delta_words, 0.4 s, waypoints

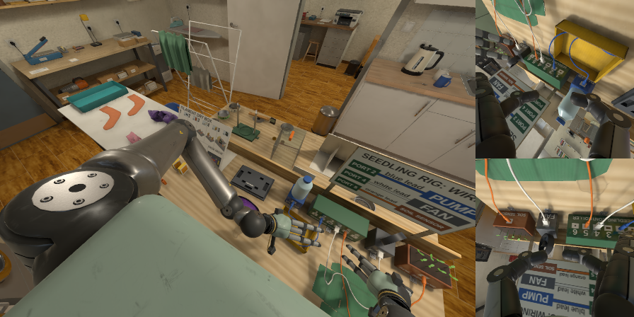R 490 667 46, 54 68 50, -78 19 60, 21, tips 0 -20 129, 23 101 131, 0 19 131, -23 103 129. L 215 637 188, 74 66 17, -62 55 56, 45, tips 0 32 129, 23 -102 130, 0 -31 131, -23 -101 131. Base. Camera 836, 0 78 63, 100 0 0

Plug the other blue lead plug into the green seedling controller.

done
